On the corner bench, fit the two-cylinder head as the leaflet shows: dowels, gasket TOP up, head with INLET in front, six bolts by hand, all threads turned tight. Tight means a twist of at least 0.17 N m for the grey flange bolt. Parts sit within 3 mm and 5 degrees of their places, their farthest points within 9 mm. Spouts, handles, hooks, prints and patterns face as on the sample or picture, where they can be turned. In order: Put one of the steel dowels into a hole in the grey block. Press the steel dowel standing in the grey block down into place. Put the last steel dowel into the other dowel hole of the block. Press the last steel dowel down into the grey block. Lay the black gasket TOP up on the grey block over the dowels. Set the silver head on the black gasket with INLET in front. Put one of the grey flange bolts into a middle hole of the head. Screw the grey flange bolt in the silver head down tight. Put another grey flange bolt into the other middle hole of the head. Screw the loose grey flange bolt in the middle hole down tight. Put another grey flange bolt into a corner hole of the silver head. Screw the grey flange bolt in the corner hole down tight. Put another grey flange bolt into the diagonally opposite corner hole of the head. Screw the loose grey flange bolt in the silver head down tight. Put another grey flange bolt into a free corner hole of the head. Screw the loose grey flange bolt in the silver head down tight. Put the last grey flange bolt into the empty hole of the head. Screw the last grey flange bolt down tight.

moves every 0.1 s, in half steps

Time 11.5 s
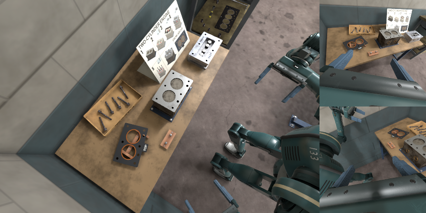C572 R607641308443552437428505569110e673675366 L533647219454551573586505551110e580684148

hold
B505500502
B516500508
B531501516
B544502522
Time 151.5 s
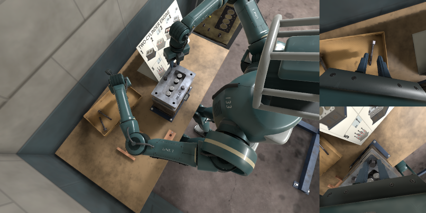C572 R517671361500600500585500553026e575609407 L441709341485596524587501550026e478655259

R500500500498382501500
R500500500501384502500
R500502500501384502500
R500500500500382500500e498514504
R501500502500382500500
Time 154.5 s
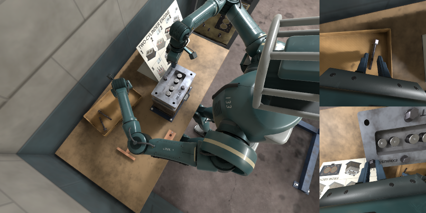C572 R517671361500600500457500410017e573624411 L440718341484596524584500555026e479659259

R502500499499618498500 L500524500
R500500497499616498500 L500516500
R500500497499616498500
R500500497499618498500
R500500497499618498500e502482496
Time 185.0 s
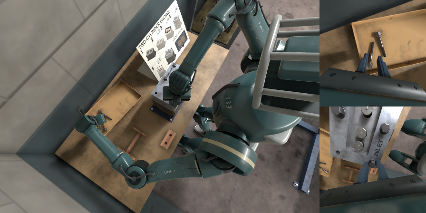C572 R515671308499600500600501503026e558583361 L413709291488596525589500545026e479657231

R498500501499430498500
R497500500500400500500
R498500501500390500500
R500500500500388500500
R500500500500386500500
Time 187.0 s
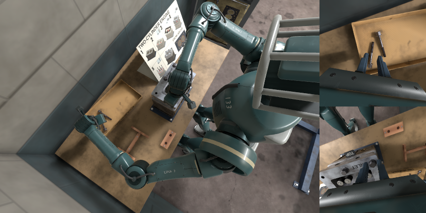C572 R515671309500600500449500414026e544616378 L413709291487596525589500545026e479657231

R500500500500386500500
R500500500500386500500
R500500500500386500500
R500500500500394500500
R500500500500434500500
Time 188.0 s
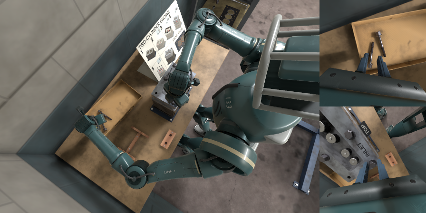C572 R515671309500600500560500420026e543622378 L413709291488596525589500545026e479657231

R500500500500516500474 L500512497500494500500
R500500500500536500500 L502526493501488502500
R500500500500570500500 L503532490501486502500
R500500500500598500500 L501532492501488502500
R500500500500610500500 L502532496502494499500
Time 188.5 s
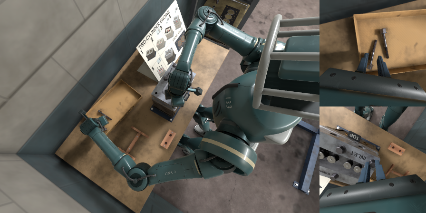C572 R515671309500600500503500400016e543620378 L414716290484596524584500554026e480660229

R500500500500614500500 L502532499502496499500
R500500500500616500500 L500530500500498500500
R500500500500614500500e508472497 L502526499
R500500500500614500500 L500514500
R500500500502614499500 L500504500
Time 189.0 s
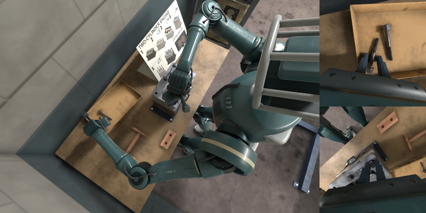C572 R515671309500600500413500451016e545614378 L414723290484596524584500554026e481663230

R500500500502614499500
R500500500500614500500
R500500500499614498500
R500500500499614498500e508470491
R500500500499614498500
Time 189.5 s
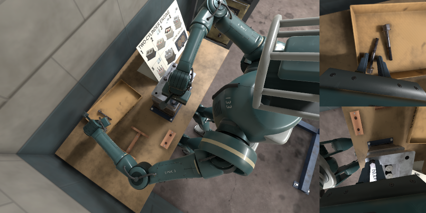C572 R515671309499600500416499555016e547607376 L414722290484596524584500554026e481662230

R500500500500614497500
R500500500499614498500
R500500500500614500500
R500500500500614500500
R500500500500614500500e515462479
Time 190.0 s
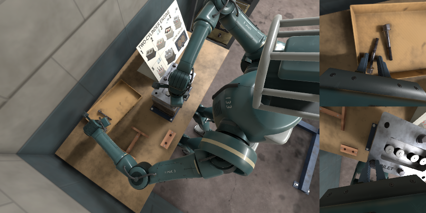C572 R515672309500600500510500599016e550599373 L414722290484596524584500554026e481662230

R500500500500614500500
R500500500500614500500
R500500500500614500500
R500500500500614500500
R500500500499614498500
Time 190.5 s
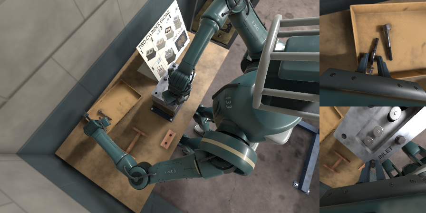C572 R515672309500600500593500537016e555588366 L414722290484596524584500554026e481662230

R500500500499606498500
R500500500500566500500
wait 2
R500500500500500500500
hold
R500500500500498500510
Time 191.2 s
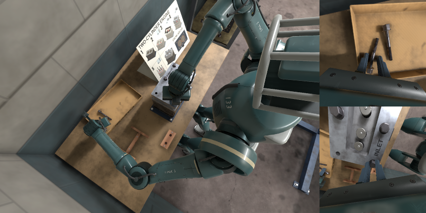C572 R515672309500600500600500498016e557584362 L414722290484596524584500554026e481662230

R500500500500484500500
R500500500500464500500
R500500500500432500500
R500500500500402500500
R500500500500388500500
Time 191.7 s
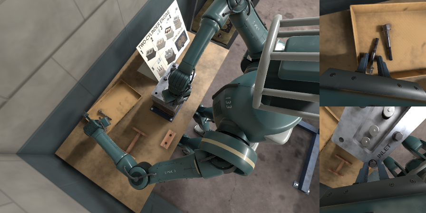C572 R515672309500600500589500546026e554589366 L414722290484596524584500554026e481662230

R500500500500386500500
R500500500500386500500e485532521
R500500500500386500500
R500500500500386500500
R500502500500386500500
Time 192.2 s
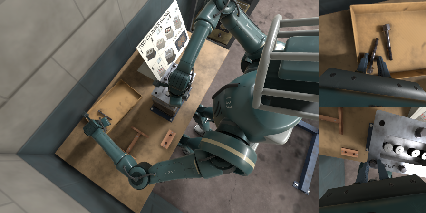C572 R515672309500600501500499600026e550599373 L414722290484596524584500554026e481662230

R500502500498386501500
R500500500498384501500
R500500500500384500500e492526509
R500500500500386500500
R500500500500386500500
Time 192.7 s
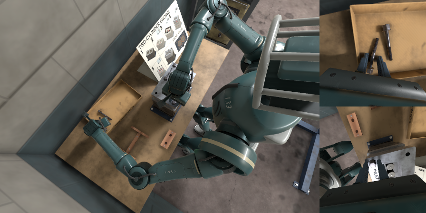C572 R515672309500600500411500546026e547607376 L414723290484596524584500554026e481663230

R500500500500386500500
R500500500500386500500
R500500500500386500500
R500500500500386500500e495518504
R500500500500384500500
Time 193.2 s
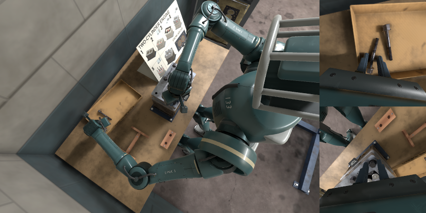C572 R515672309500600500419500442026e545615378 L414722290484596524584500554026e481663230

R500500500500386500500
R500502500500386500500
R500500500500384500500
R500500500500384500500
R500500500500386500500e496512498
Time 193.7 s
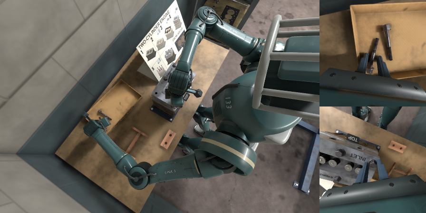C572 R515672309500600500515500401026e543621378 L414722290484596524584500554026e481663230

R500500500500394500500
R500500500500436500500
R500500500500478500500
hold
hold
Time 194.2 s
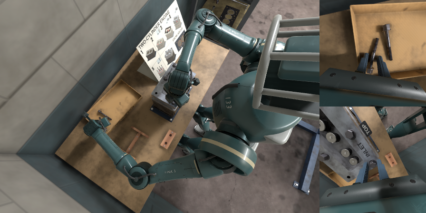C572 R515672309500600500562500421026e543623378 L414722290484596524584500554026e481662230

R500500500500516500474
R500500500500536500500
R500500500500570500500
R500500500500600500500
R500500500500612500500
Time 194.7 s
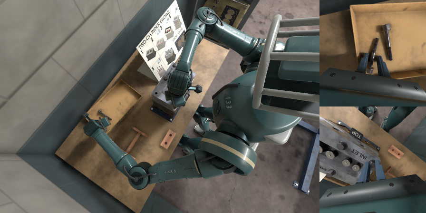C572 R515672309500600500516500401016e543621378 L414722290484596524584500554026e481662230

R500500500500614500500
R500500500500614500500
R500500500500614500500e506474498
R500500500500614500500
R500500500500616500500
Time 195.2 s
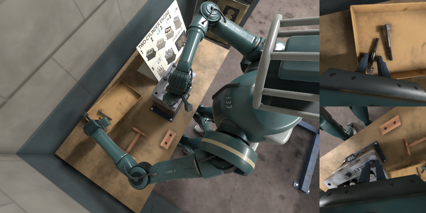C572 R515672309500600500420500441016e545615378 L414722290484596524584500554026e481662230

R500500500500614500500
R500500500500614500500
R500500500500614500500e510470493
R500500500500614500500
R500500500502616499500
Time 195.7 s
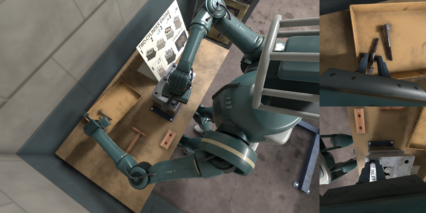C572 R515672309500600500410499544016e547608376 L414723290484596524584500554026e481663230

R500500500500614497500
R500500500500614500500
R500502500500616500500e513464488
R500502500500616500500
R502502499500614500500
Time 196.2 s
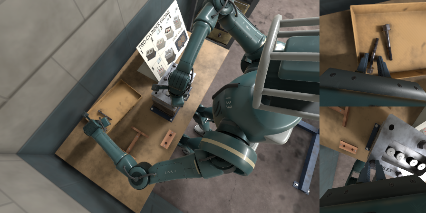C572 R515672309500600500499500600016e550599373 L414722290484596524584500554026e481662230

R502502499500614500500
R502502499502614499500
R502502499502614499500
R502502499500614500500
R502502499500614500500
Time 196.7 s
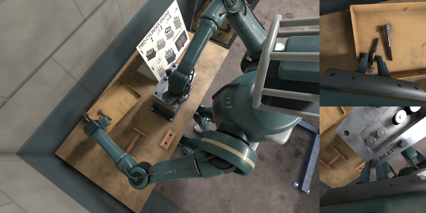C572 R515672309500600500588500547016e554590367 L414722290484596524584500554026e481662230

R502502499502606499500e518464464
R500502500502566499500
R500500500500496500500
hold
hold
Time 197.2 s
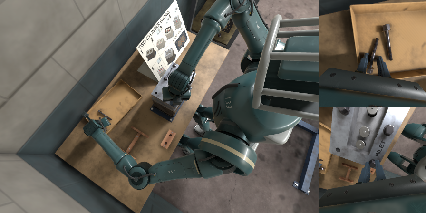C572 R515672309500600500600500509016e556586363 L414723290484596524584500554026e481662230

hold
hold
R500500500500510500500
R500500500500520500500
R500500500500518500500
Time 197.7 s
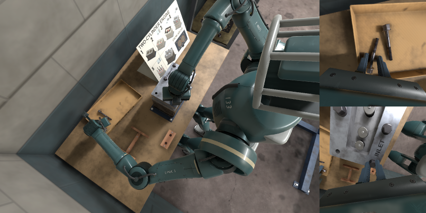C572 R515672309500600500600500503016e556585363 L414722290484596524584500554026e481662230

hold
hold
R500500500500506500500 L500500500500500500474
hold
hold
hold
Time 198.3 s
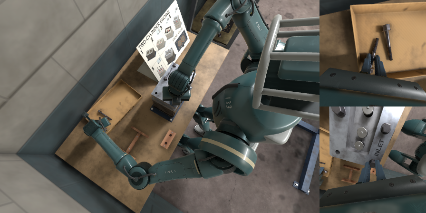C572 R515672309500600500600500501016e556585363 L414722290484596524584500554009e481662230

hold
hold
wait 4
L500496500
L500470500
L500438500
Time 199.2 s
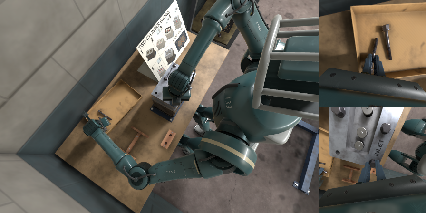C572 R515672309500600500600500501016e557585363 L414720290484596524584500554008e481661229

L506420498
L513418500
L520418500
L527422500
L529430499
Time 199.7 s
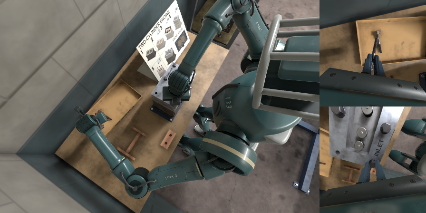C572 R515672309500600500600500501016e557585363 L417700290484596524584500555008e480654224

L524444499
L513468500
L504490499
hold
hold
hold
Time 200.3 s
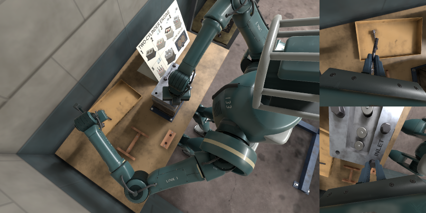C572 R515672309500600500600500500016e557585363 L421690290484596525584500555008e480651222

R500500500500502500514 L514484505500494497500
R500496500 L530468510501488492500
R501472502498494501500 L549458516503478488500
R501448504496480505500 L565456521504470482500
R501444512494452512500 L575456524506464478500
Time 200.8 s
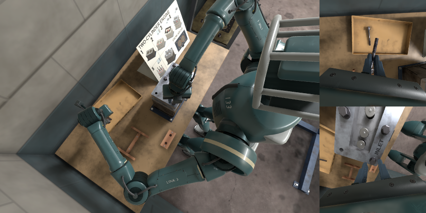C572 R515666309498600499600502507030e559583365 L432682293489596525573491567008e480649221

R503452518492426516500 L576458526507460475500
R501462519493416520500 L576460526504456472500
R501466519493416525500 L579462526502452469500
R501470519496414528500 L581462525502450469500
R501472519499414528500 L579462526501448467500
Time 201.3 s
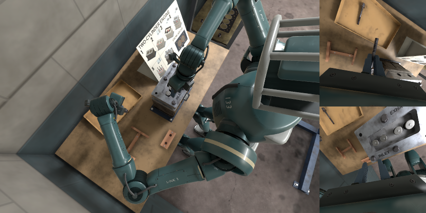C572 R515655314483597485564522573030e566588384 L453670301502596527533474591008e479647222

R502474516503416530500 L579464526498448467500
R500474517505418534500 L579464526495448466500
R501474519507420537500 L581464525495448466500
R501474519510420540500 L581466525493448468500
R501472519512422543500e533532545 L582468527491450467500
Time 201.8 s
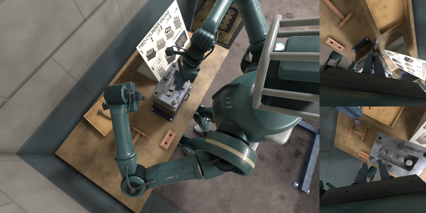C572 R516647319469590471485525596030e572598399 L475660308517594529477475594008e477645228

R503472520513424545500e536532543 L580468528490452470500
R502470523517424547500 L580468528491456472500
R502470526520426547500 L579470526490462473500
R500468527521432549500 L573476525491468477500
R500472527520440547500 L565482524491474482500
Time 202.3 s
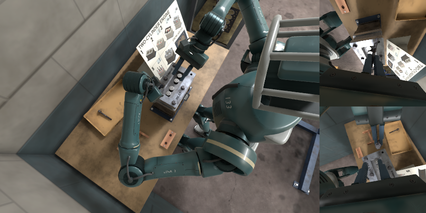C572 R516639326455579458422489562030e582608410 L497652316529591530439493579008e476642236

R492492513515458534500 L553490521495482486500
R482512499509476518500 L539500516496488491500
R485514493 L520504507
R495506496501498502500
hold
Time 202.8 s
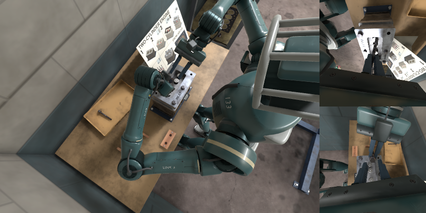C572 R514639327451574454414470542030e583614413 L506651320532590530431500572008e475641241

L500498500500498500500
hold
hold
hold
R492510493515478514500
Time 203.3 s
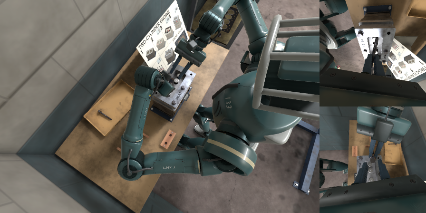C572 R514640327451574454414468540030e583613413 L506651320532590531430500572008e475641241

R488520487529460526500e481500491
R484522485523470521500e478502491
R486518488510488510500e482502493
R492512493502496503500 L500500500
hold
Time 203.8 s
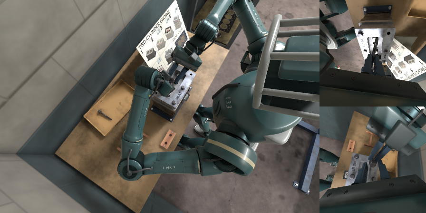C572 R510644324451574455413453518030e578614411 L506651320532590531430500572008e475641240

hold
R500500500
R500500500500500500470
hold
hold
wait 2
